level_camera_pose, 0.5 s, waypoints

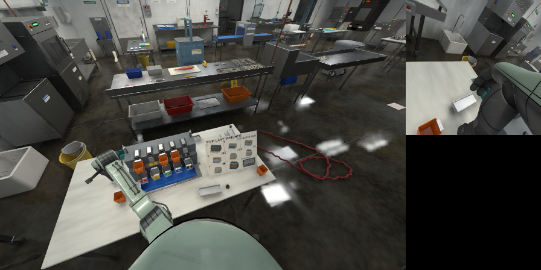R -552 718 398, -10 99 -1, -83 -8 55, 78, tips 19 7 149, 31 105 150, 8 105 150, -13 48 80. Base. Head 3 45. Camera 995, 0 71 71, 100 0 0
R362679350490599499417492555078t500500500i500500500m500500500r500500500 B500500500 E500500

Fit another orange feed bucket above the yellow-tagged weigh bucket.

R357685348490600498401491511078
